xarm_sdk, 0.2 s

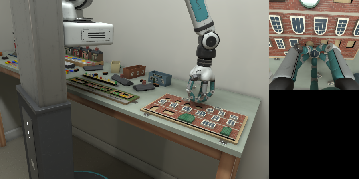R 460 -339 899, 0 0 -100, 59 81 0, 30, tips 0 -22 148, 22 -7 146, 14 19 147, -14 19 147, -22 -7 146. Base. Camera -316 -819 1244, 61 71 -35, 77 -63 6
arm.set_servo_cartesian([459.7, -339.5, 899.5, 179.7, -0.1, 144.0])
arm.set_gripper_position(163)
arm.move_thumb(0.0, -21.9, 147.7)
arm.move_index(22.2, -7.1, 146.5)
arm.move_middle(14.1, 19.5, 147.2)
arm.move_ring(-13.6, 19.2, 147.1)
arm.move_little(-21.8, -7.2, 146.0)
base.move(0.0, 0.0, 0.0)

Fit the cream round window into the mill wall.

arm.set_servo_cartesian([450.1, -358.0, 891.3, 179.7, -0.1, 148.0])
arm.set_gripper_position(83)
arm.move_thumb(0.0, -16.1, 144.5)
arm.move_index(18.1, -6.1, 144.9)
arm.move_middle(10.9, 13.8, 145.0)
arm.move_ring(-10.1, 13.7, 144.9)
arm.move_little(-18.1, -6.2, 144.0)
base.move(0.0, -0.1, 0.0)
